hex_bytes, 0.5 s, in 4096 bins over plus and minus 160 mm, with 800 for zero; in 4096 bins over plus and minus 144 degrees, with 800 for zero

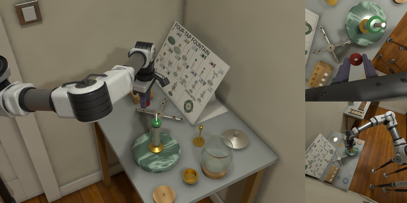R -29 852 932, 1 100 0, -36 0 -93, 31. Base. Camera 1063, 0 67 74, 100 0 0

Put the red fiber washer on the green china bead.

9E6AB9610800800800FFF800800800
